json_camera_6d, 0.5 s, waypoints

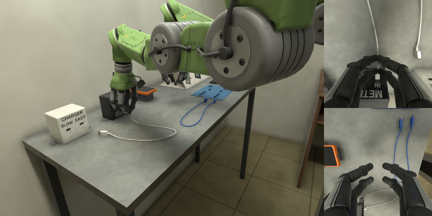R 50 -111 841, 5 92 38, 82 18 -54, 20, tips 18 -18 146, 18 18 147, -18 18 146, -18 -18 146. L -141 5 775, -6 89 46, -59 33 -73, 0, tips 18 4 147, 18 -7 148, -18 -8 147, -18 7 147. Base. Camera 343, -5 -92 -38
{"right": {"position": [0.050, -0.111, 0.841], "rotation": [0.568, -0.339, 0.750, 0.822, 0.182, -0.540], "gripper": 0.020, "thumb": [0.018, -0.018, 0.146], "index": [0.018, 0.018, 0.147], "middle": [-0.018, 0.018, 0.146], "ring": [-0.018, -0.018, 0.146]}, "left": {"position": [-0.141, 0.005, 0.775], "rotation": [0.802, 0.318, -0.506, -0.594, 0.334, -0.732], "gripper": 0.000, "thumb": [0.018, 0.004, 0.147], "index": [0.018, -0.007, 0.148], "middle": [-0.018, -0.008, 0.147], "ring": [-0.018, 0.007, 0.147]}, "base": [0.000, 0.000, 0.000]}

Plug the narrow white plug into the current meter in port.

{"right": {"position": [0.049, -0.110, 0.843], "rotation": [0.568, -0.338, 0.750, 0.822, 0.180, -0.541], "gripper": 0.020, "thumb": [0.018, -0.018, 0.146], "index": [0.018, 0.018, 0.147], "middle": [-0.018, 0.018, 0.146], "ring": [-0.018, -0.018, 0.146]}, "left": {"position": [-0.141, 0.005, 0.775], "rotation": [0.804, 0.324, -0.498, -0.590, 0.341, -0.732], "gripper": 0.000, "thumb": [0.018, -0.004, 0.144], "index": [0.018, 0.005, 0.143], "middle": [-0.018, 0.003, 0.143], "ring": [-0.018, -0.002, 0.143]}, "base": [0.000, 0.000, 0.000]}
